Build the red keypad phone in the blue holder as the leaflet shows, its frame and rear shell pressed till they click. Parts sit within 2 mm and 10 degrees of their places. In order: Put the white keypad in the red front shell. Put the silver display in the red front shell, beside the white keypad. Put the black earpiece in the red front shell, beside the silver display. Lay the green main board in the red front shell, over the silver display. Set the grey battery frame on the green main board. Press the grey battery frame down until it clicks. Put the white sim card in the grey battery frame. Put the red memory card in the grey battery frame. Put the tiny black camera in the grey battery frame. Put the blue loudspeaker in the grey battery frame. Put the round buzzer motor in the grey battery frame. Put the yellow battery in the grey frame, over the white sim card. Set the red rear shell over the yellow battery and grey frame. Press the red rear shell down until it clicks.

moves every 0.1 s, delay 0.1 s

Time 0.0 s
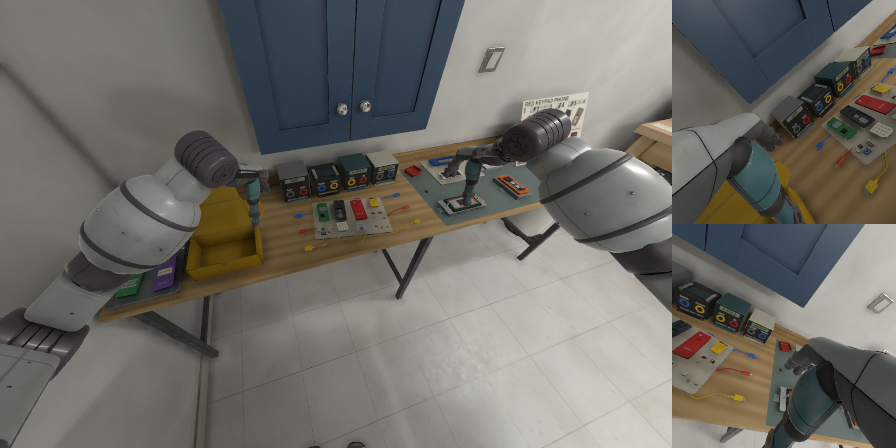C549 R595611388499600501496499600119t521486652i530630654m506630655e649591265 L441616371500600501505501400119t521513652i530370654m506370654e367608270 E498548

hold
E490500
E466500
E432499
E398499
E375499
E369499
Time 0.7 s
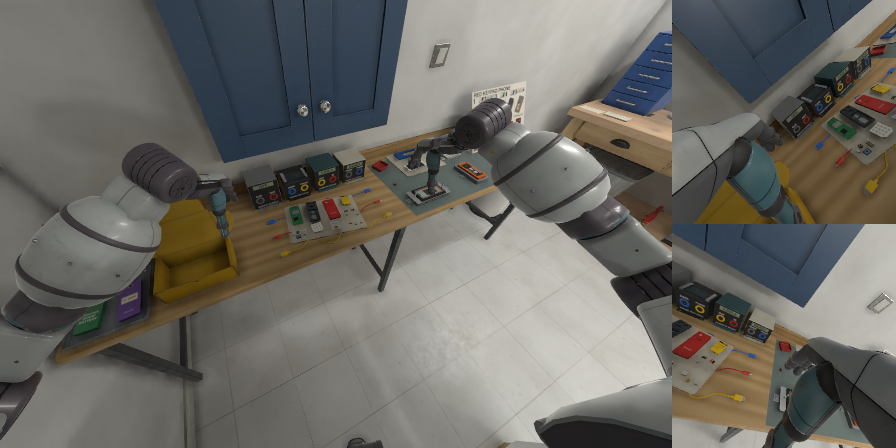C549 R559611404499600501476499597119t521486652i530630654m506630655e638591296 L412616356500600501525501403119t521513652i530370654m506370654e361608241 E486548

E380499
E408499
E444499
hold
hold
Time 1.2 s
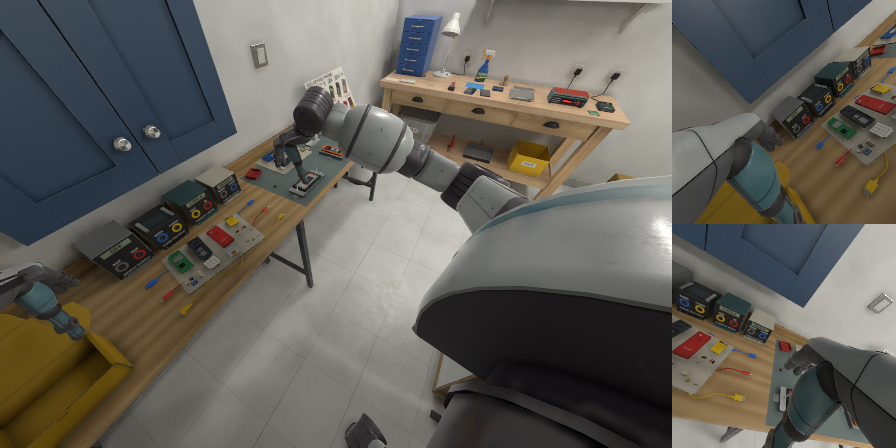C549 R456612409499600500428499569119t521486652i530630654m506630655e581591359 L357616289500600500573501432119t521513652i530370654m506370654e376608165 E454548

hold
hold
hold
hold
R507500503
R516500507
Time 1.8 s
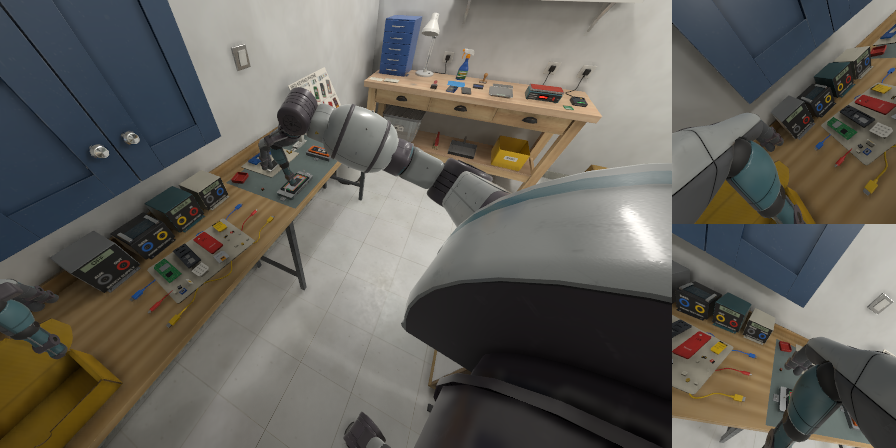C548 R450612407499600500425499567119t521486652i530630654m506630655e576591362 L355616284500600500575501434119t521513652i530370654m506370654e378608161 E452548

R529499514500501500500
R538498518500503500500
R547498522500505500500e540479493
R551499524499506500500e543476491
R554499525499508500500e543470490
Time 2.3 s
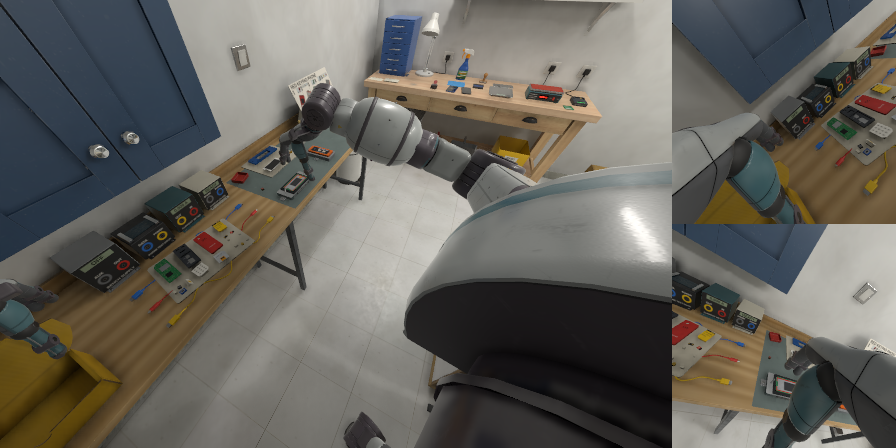C548 R467611415499600501428499570119t521486652i530630654m506630655e590584360 L355616284500600500575501434119t521513652i530370654m506370654e378608161 E452548

R554498526500510500500e542464490
R554498525500511500500e540459489
R553500524500512500500e535456490
R542498520500510500500e527458492
R530500513500507499500
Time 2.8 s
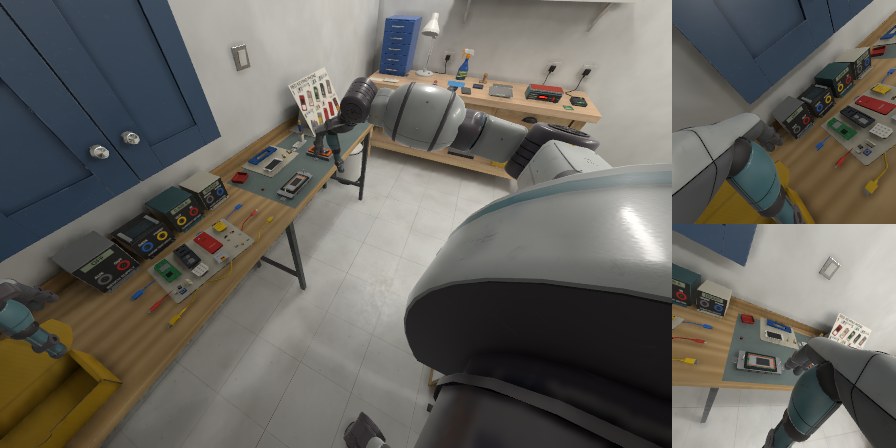C548 R494610428499600500442499581119t521486652i530630654m506630655e611565355 L355616284500600501575501434119t521513652i530370654m506370654e378608161 E452548

R522499511500506499500
R522500510500506499500
R523499511500506500500
R528498513500507500500e502418498
R534497515500508500500e498428496
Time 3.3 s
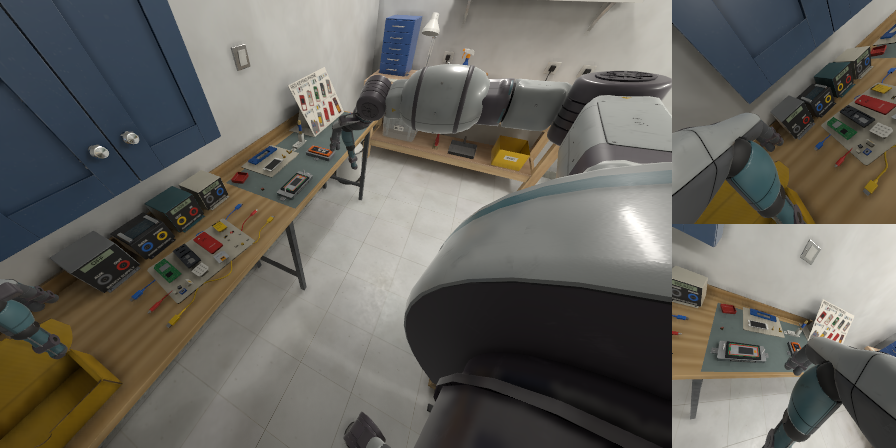C548 R505610434500600500451499587119t521486652i530630654m506630655e618542353 L355616284500600500575501434119t521513652i530370654m506370654e378608161 E452548

R539498517500510500500e501449492
R545497521500511500500
R551498524500512500500
R555499525500512500500
R555498525500512499500
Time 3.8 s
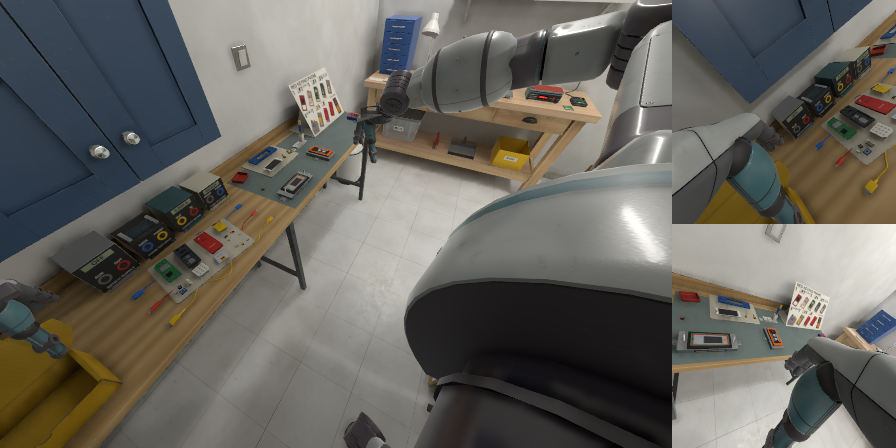C548 R527609444499600500467500594119t521486652i530630654m506630655e618514350 L355616284500600500575501434119t521513652i530370654m506370654e378608161 E452548

R554498525500511499500
R553498524500509499500
R551498523500507499500
R547498521500506500500
R539498518
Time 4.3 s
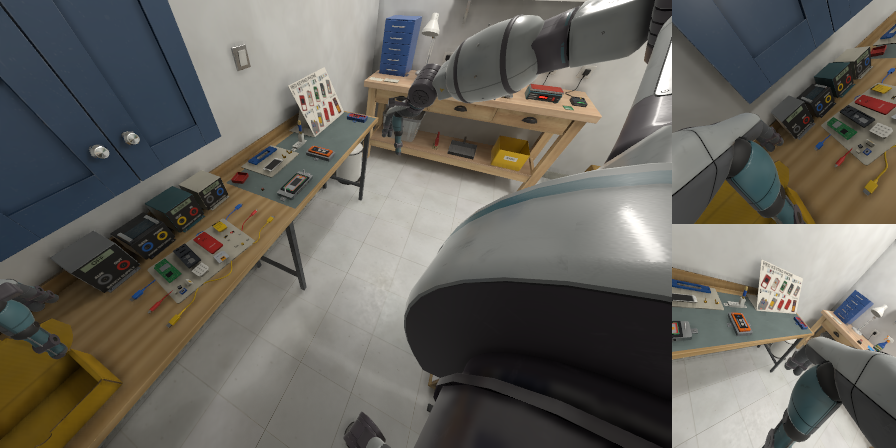C548 R553608456500600499483500598119t521486652i530630654m506630655e619505346 L355616284500600500575501434119t521513652i530370654m506370654e378608161 E452548

R531499515501502499500
R522500510
R515500507
R508500504500500500500
hold
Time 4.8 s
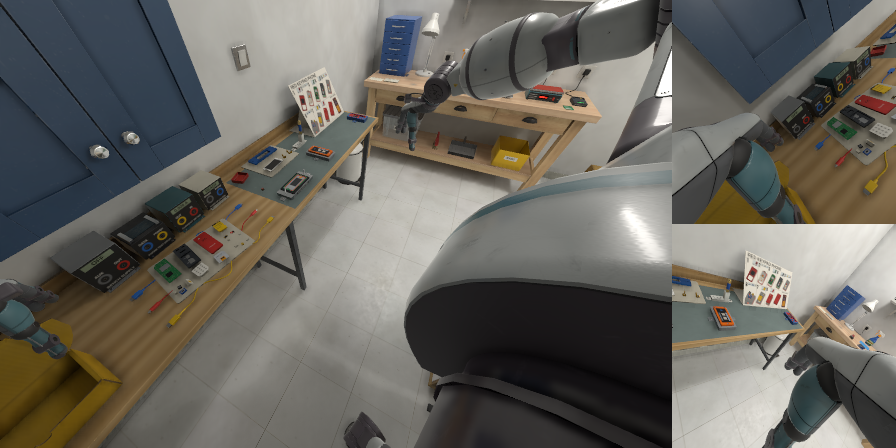C548 R566608463500600500485500599119t521486652i530630654m506630655e620504345 L355616284500600500575501434119t521513652i530370654m506370654e378608161 E452548

hold
hold
R499496500 L500496500
R499487500501500501500e502491498 L499487501501500501500e506498505
R499476501e504483497 L499475501e511493507
R500468501501500501500e505478497 L499466501501500501500e513485509
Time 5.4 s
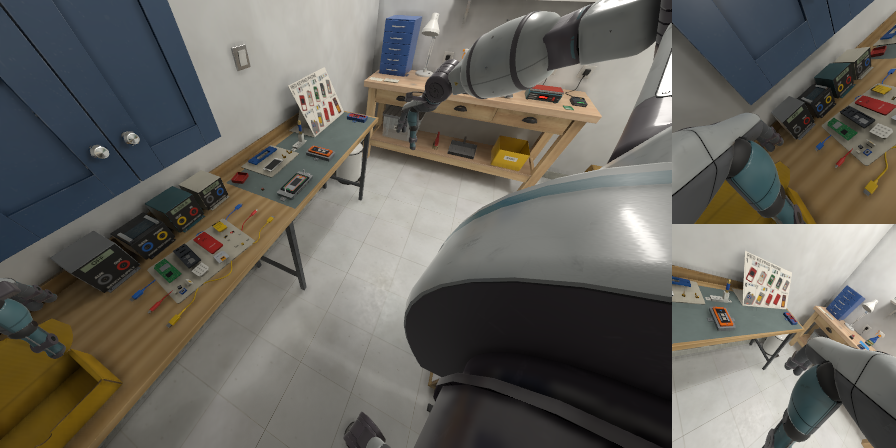C548 R566607463500600500485500599119t521486652i530630654m506630655e620504345 L355615285499600501575501434119t521513652i530370654m506370654e378609162 E452548

R500470499e506481497 L500467500e512482508
R500474500e508486497 L500473500500500501500e512481505
R500476501500500500500e509490497 L500477500e513481503
R499481500e510496498 L501481500e514481501
R499485499e511503498 L501485500e516482502
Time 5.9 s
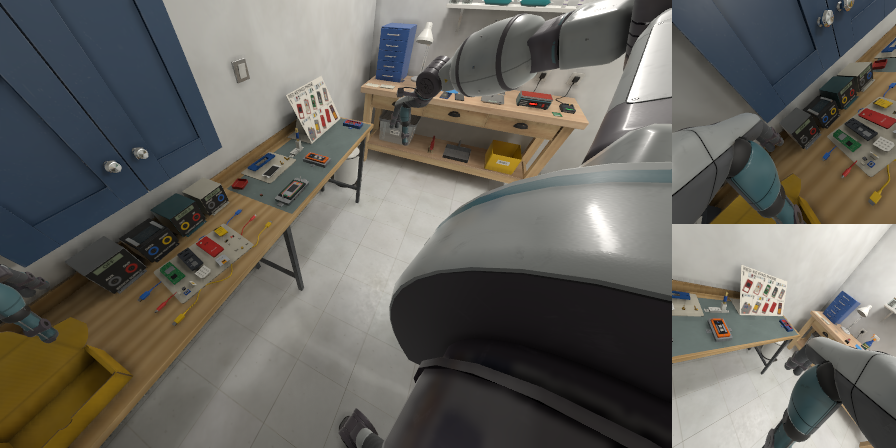C548 R559606469498600501485499599119t521486652i530630654m506630655e617510349 L348613291498600502575503434119t521513652i530370654m506370654e377614171 E452548

R500493499499500498500e512515499 L501495499499500499500e519486500
R501503499e506515501 L501506499498500498500e516497501
R501507500e501509502 L502510500e509503501
Re498501502 L501509500e503506501
hold
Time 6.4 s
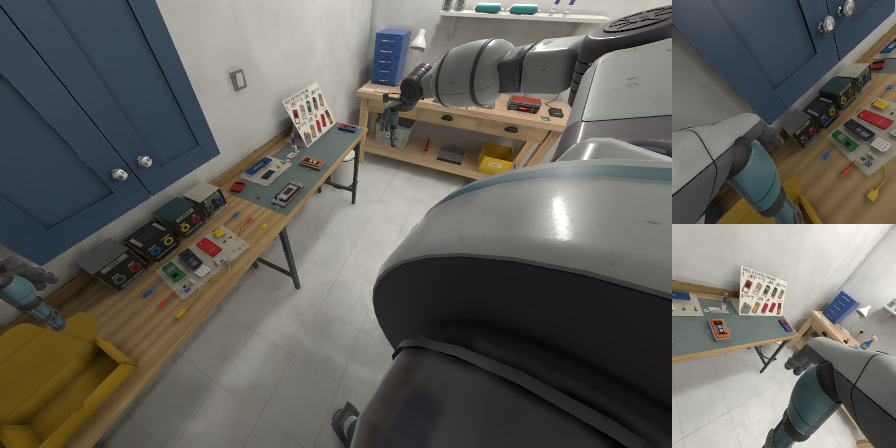C548 R552613476500600500486500599119t521486652i530630654m506630655e613524356 L341621297500600500575500434119t521513652i530370654m506370654e377619179 E452548

hold
hold
R501500500500500500500 E508501
E530505
E564510
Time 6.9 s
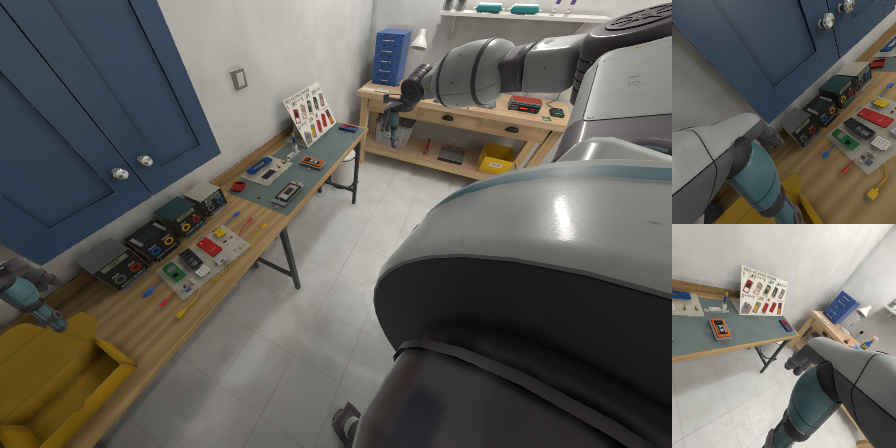C548 R553612475500600500486500599119t521486652i530630654m506630655e614523355 L341621298499600500575501434119t521513652i530370654m506370654e377619179 E452548

E599516
E625520
E636522
E631521
L500499500 E609518
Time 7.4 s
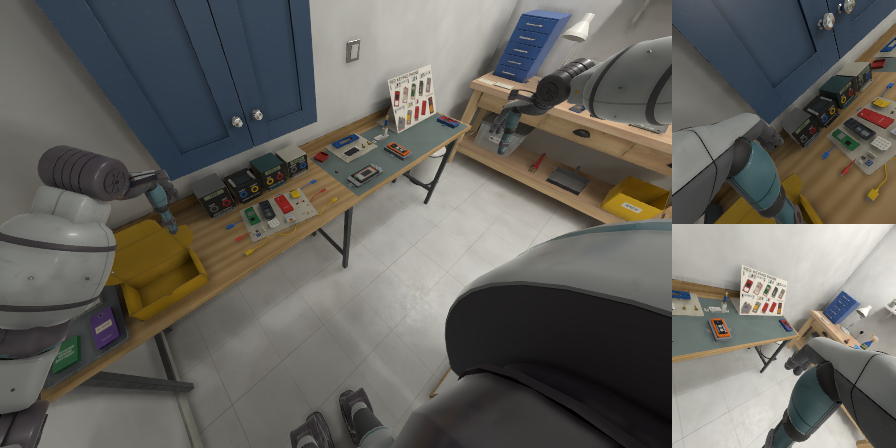C553 R659611425500600500532500595119t521486652i530630654m506630655e659522290 L390619363500600500537501407119t521513652i530370654m506370654e369617240 E479552

E574512
hold
hold
hold
hold
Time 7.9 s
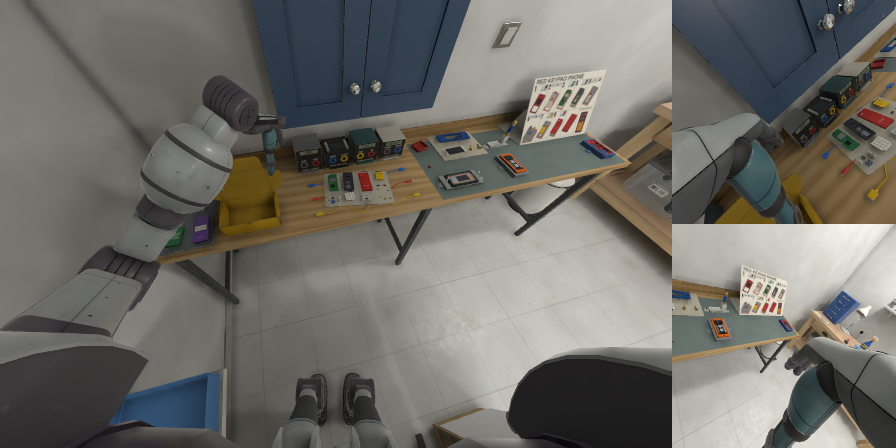C556 R722609350500600500566500575119t521486652i530630654m506630655e671520225 L449617395500600501499501400119t521513652i530370654m506370654e383616291 E502556

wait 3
R499500501
R497501502501501502500
R492504506503501504500
R488506510506502507500e500502501
R483508513508504509500
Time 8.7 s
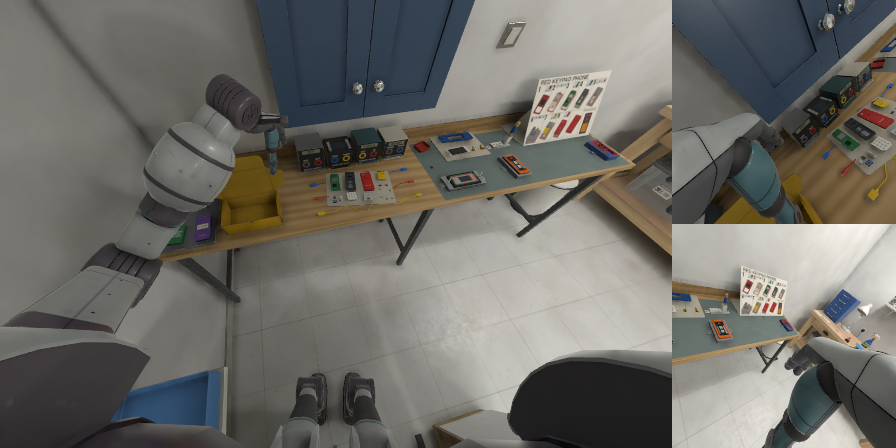C556 R721610350498600502567500574119t521486652i530630654m506630655e671521225 L450617396500600501498501400119t521513652i530370654m506370654e383616291 E502556

R479508516510505512500
R473508520512506515500
R470508523514508518500e502512501
R466508526516510521500e501512502
R464504529518512524500e502514502
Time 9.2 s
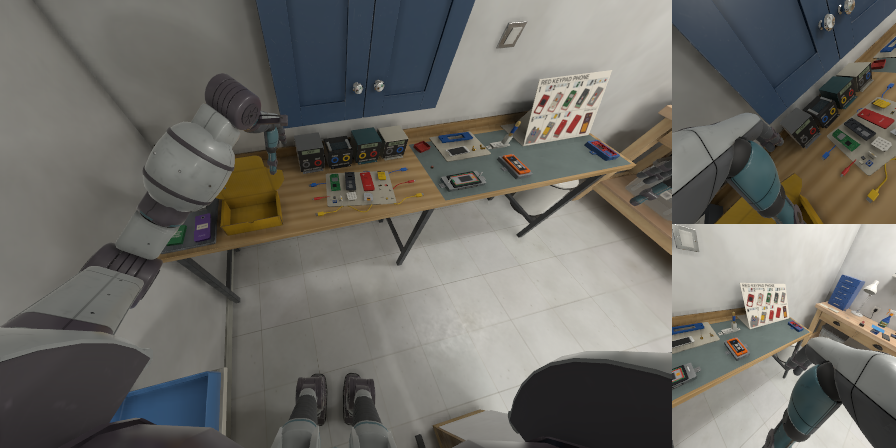C556 R709614359476595521573504568119t521486652i530630654m506630655e671526225 L450617395500600501498501400119t521513652i530370654m506370654e383616291 E502556

R460503531519514528500e502518501
R459497532520516532500e501518501
R459492532520518536500e502521501
R460490531520519540500e501523502
R462485531519521543500
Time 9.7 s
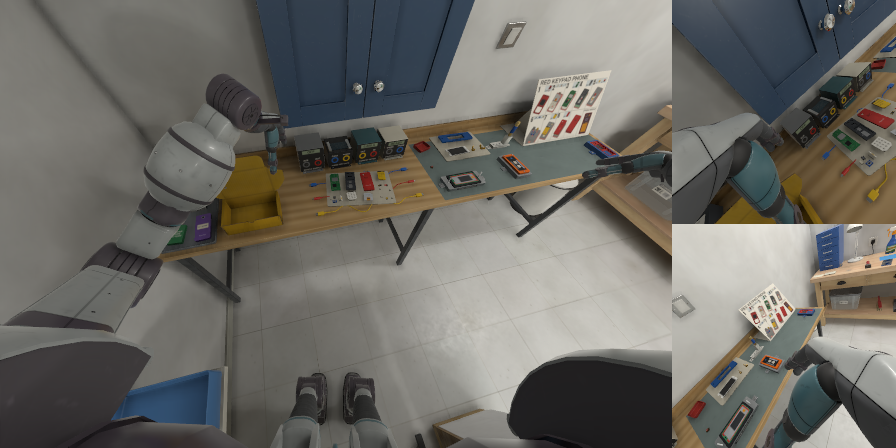C556 R687612377445561557582525552119t521486652i530630654m506630655e672535226 L450617396500600501498501400119t521513652i530370654m506370654e383616291 E502556

R465483529518522546500
R469483526517523549500
R474485521516523551500
R479488517514524553500
R483494512512524554500e497526504
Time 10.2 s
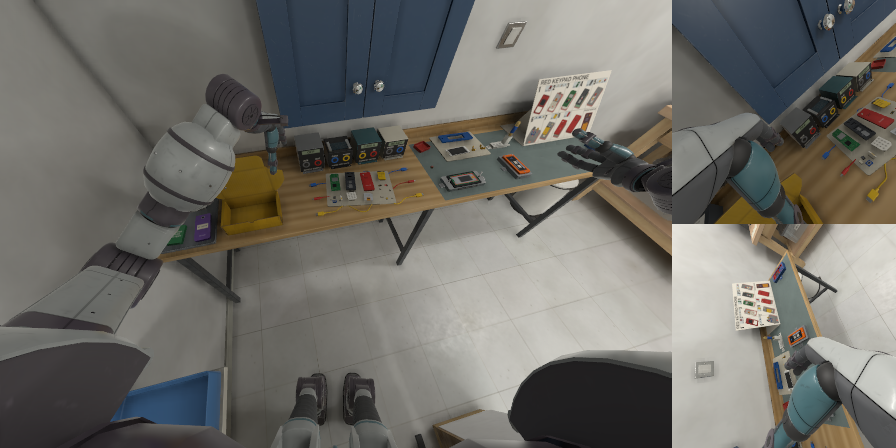C556 R671600391452492588557573538119t521486652i530630654m506630655e672547227 L450617396500600501498501400119t521513652i530370654m506370654e383616291 E502556

R484499509511523556500e497526506
R484506505510523556500e496527505
R483517500508523557500e496527505
R480516498507522556500e495525506
R476526494505521556500e494525507
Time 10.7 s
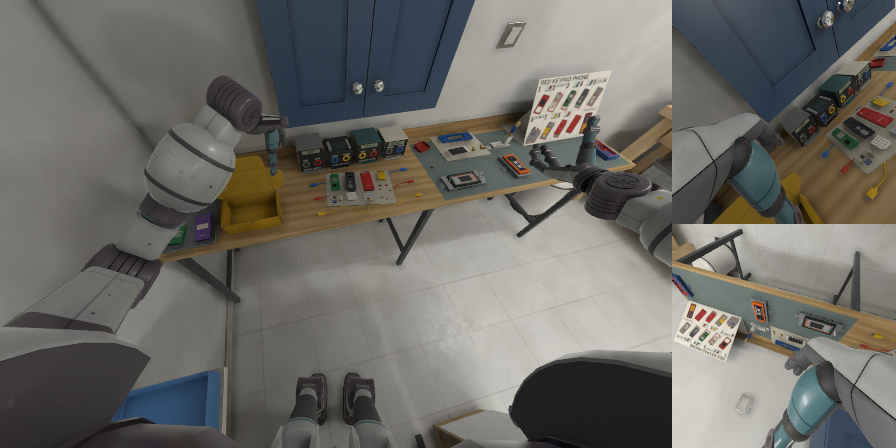C556 R666600394520459589488589544119t521486652i530630654m506630654e670560229 L450617396500600501498501400119t521513652i530370654m506370654e383616291 E502556

R469528492504521555500e494524507
R463528491502520554500e494522508
R457530489500519552500e494522508
R452527487499519549500e493521509
R447525485498519547500e493519509
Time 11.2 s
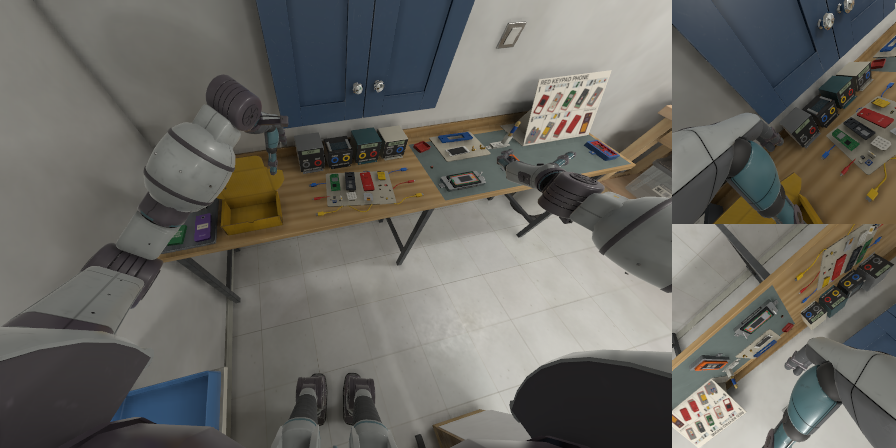C556 R653616389572503570437546563119t521486652i530630654m506630654e667572233 L450617395500600501498501400119t521513652i530370654m506370654e383616291 E502556

R444522483497518544500e493517509
R442520482496517542500e493517508
R442517480494516539500e493516508
R442513479493516537500e493515508
R443510478492515534500e493514509
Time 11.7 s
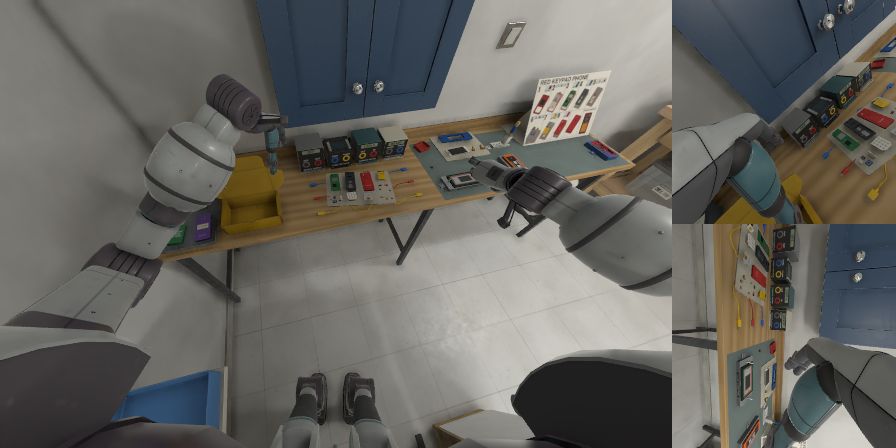C556 R624630379564562545442501581119t521486652i530630654m506630654e663582237 L450617396500600501498501400119t521513652i530370654m506370654e383616291 E502556

R445507478491514530500e494513509
R449505477491513527500e494512508
R453502478491512524500e494510507
R457500479491511522500e494510507
R461499480491509519500e494509507
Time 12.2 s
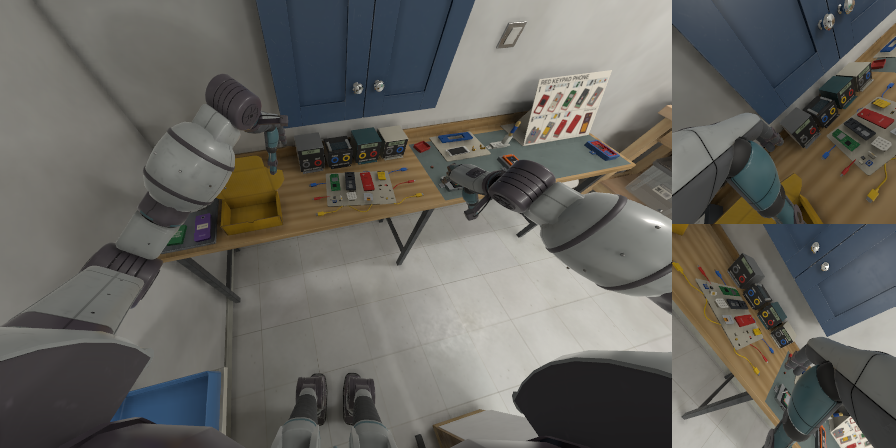C556 R596635366531593521466490594119t521486652i530630654m506630654e660588241 L450617396500600501498501400119t521513652i530370654m506370654e383616291 E502556

R466499480491508516500e495508506
R471496483492507513500e496506505
R476497486493506511500e497505505
R481499488494504509500e497504504
R486499491496503506500e498503503
